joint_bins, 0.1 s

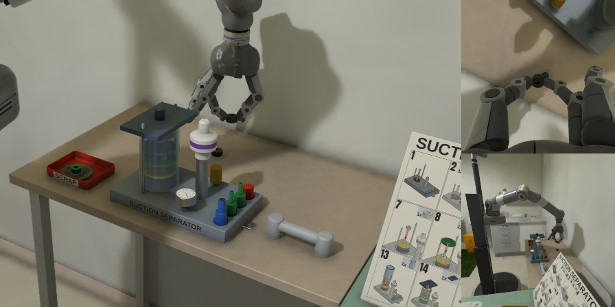R joints 54 69 42 71 -66 67 -128, 640 -348 141, 0 -1 -100, -26 97 -1, 20, tips 0 -23 175, 30 102 174, 0 20 177, -30 95 176. Torso joints 929. Base. Camera -741 -644 782, 86 18 -47, 24 -97 6

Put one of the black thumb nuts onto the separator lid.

132 118 130 138 131 129 129 9 128 128 128 128 128 128 128 128 128 128 128 128 128 128 128 128
